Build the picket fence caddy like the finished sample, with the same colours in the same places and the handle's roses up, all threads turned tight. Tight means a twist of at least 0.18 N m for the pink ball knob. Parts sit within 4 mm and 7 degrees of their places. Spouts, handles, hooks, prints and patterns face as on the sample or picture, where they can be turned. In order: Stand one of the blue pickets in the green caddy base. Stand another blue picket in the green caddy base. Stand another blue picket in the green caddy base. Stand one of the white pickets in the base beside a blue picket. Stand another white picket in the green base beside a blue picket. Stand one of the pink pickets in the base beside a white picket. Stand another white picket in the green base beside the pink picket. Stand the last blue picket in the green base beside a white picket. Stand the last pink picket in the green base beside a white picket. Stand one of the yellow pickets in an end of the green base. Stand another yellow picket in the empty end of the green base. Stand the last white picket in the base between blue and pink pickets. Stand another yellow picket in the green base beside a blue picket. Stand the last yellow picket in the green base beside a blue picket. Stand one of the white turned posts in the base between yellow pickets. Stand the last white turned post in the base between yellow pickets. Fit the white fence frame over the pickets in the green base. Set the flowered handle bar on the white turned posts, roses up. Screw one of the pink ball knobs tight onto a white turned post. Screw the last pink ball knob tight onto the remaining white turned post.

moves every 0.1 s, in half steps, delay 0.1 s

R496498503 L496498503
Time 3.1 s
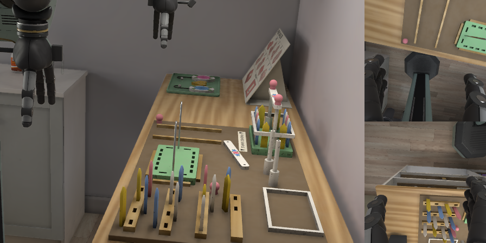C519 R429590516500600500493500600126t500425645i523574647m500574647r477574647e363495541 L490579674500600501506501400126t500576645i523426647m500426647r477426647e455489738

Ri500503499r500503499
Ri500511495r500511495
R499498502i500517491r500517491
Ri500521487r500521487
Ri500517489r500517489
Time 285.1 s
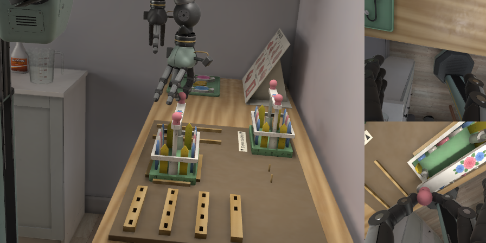C519 R505611627499600500435500424018t500481644i523591638m500516645r477591638e471510568 L481604776500600501501501400126t500576645i523426647m500426647r477426647e419517809

R496498495500608500500e502512496
R496498495500610500500i500495503r500494503
R497500496498610499500i500495503r500495503e502494508
R496500498498608499500i500495503r500495502
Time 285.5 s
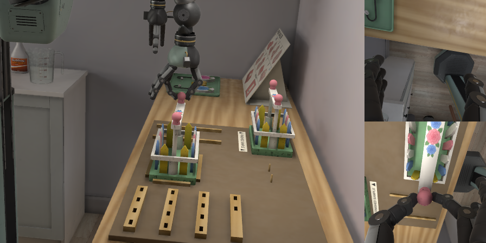C519 R505611627499600500400499494018t500481644i523585641m500516645r477584642e472513567 L481604776500600501501501400126t500576645i523426647m500426647r477426647e419518809

R495500497500608500500i500495503e504506502
R496500495500608500500e501496503
R498498495500608500500i500497501r500498501e501492507
R497498496500610500500
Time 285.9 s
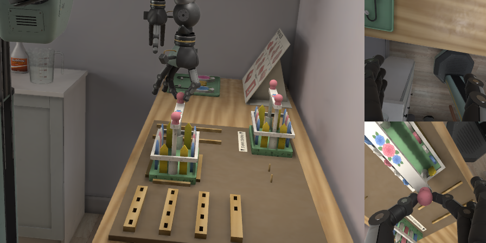C519 R505611627499600500427500568018t500481644i523579645m500516645r477579644e472512568 L481604776500600501501501400126t500576645i523426647m500426647r477426647e419517809

R496500498500608500500e503502504
R497500496498606499500e502492508
R497498496498608499500
R496498498500608500500e503506499
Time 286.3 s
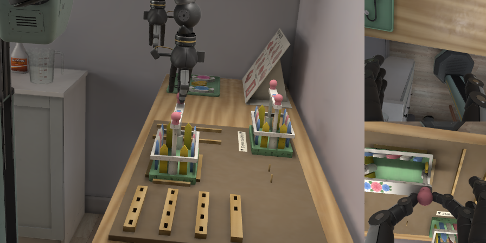C519 R506611627499600500499500600018t500481644i523577645m500516645r477577645e472512568 L481604775500600501501501400126t500576645i523426647m500426647r477426647e419518809

R496498498501608498500e500492504
R496498498499608497500
R496498498500608500500e503510499
R498498499500606500500
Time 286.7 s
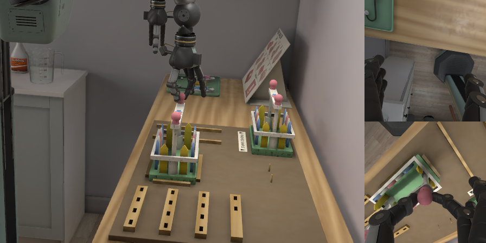C519 R505611627500600499571501570018t500481644i523577645m500516645r477577645e472512568 L481604775500600501501501400126t500576645i523426647m500426647r477426647e419518809

R498498499500592500500e504508502
R498498499500572500500e501490507
R496498498500542500500
hold
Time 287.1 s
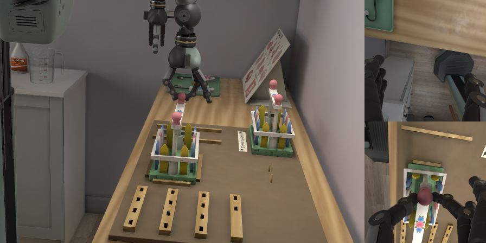C519 R506611627499600500600501510018t500481644i523577645m500516645r477577645e472513567 L481604775500600501501501400126t500576645i523426647m500426647r477426647e419518809

hold
hold
R498498499500498500500t500517493m500475489
R498498499500496500500t500506498m500491497
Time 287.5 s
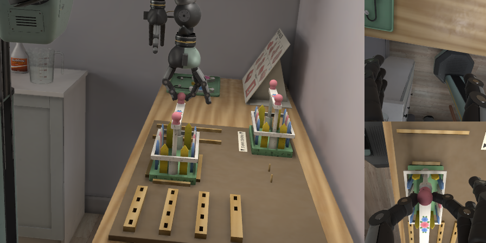C519 R506611627499600500600501503018t500481644i523577645m500516645r477577645e472513568 L481604775500600501501501400126t500576645i523426647m500426647r477426647e419518809

R496498498500494500500t500499500m500500501
R496498500500492500500m500500499
R498498499500478500500t500499500m500500499
R498498499500458500500t500499500e501488507
